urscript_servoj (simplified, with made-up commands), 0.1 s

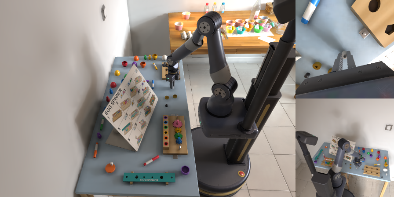R joints 36 30 110 0 41 -7, 342 -204 25, -1 0 -100, -49 -87 0, 16. Torso joints 417. Base. Camera 407 874 957, 8 -71 -70, -100 -6 -5
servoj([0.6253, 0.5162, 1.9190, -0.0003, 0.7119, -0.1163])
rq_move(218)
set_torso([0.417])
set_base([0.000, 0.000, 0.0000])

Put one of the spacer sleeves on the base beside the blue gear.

servoj([0.5979, 0.4518, 1.9324, -0.0006, 0.7635, -0.1322])
rq_move(254)
set_base([0.000, 0.000, 0.0002])
